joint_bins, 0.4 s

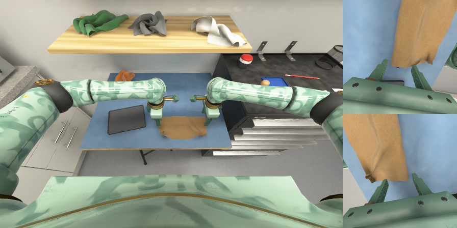R joints 73 41 -92 105 97 -94 5, 429 -177 863, 0 0 -100, 100 0 0, 65. L joints 76 22 -96 97 99 -95 16, 426 63 864, 0 0 -100, -100 0 0, 64. Torso joints 359. Base. Head 0 58. Camera 127 0 1381, 53 0 -85, 0 -100 0

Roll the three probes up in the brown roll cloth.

122 126 127 122 121 134 124 150 122 126 127 122 121 133 124 149 128 128 128 128 128 128
